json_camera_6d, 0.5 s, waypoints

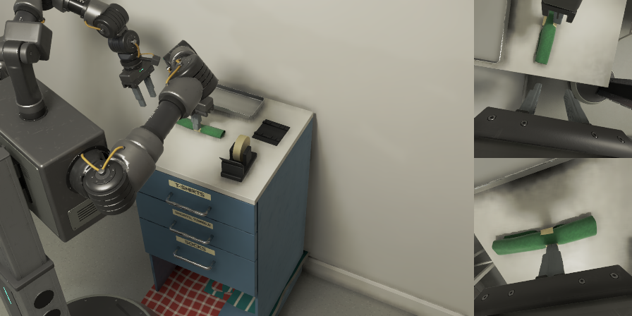R -130 -105 2159, 2 72 70, 87 33 -37, 0. L -290 -194 2167, 27 79 55, -50 61 -62, 45. Base. Camera 1441, -2 -72 -69
{"right": {"position": [-0.130, -0.105, 2.159], "rotation": [0.495, -0.611, 0.618, 0.869, 0.332, -0.368], "gripper": 0.000}, "left": {"position": [-0.290, -0.194, 2.167], "rotation": [0.822, 0.105, -0.559, -0.499, 0.606, -0.620], "gripper": 0.045}, "base": [0.000, 0.000, 0.000]}

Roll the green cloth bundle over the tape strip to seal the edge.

{"right": {"position": [-0.110, -0.128, 2.187], "rotation": [0.495, -0.606, 0.623, 0.869, 0.328, -0.371], "gripper": 0.000}, "left": {"position": [-0.290, -0.194, 2.169], "rotation": [0.823, 0.104, -0.559, -0.499, 0.605, -0.621], "gripper": 0.046}, "base": [0.000, 0.000, 0.000]}
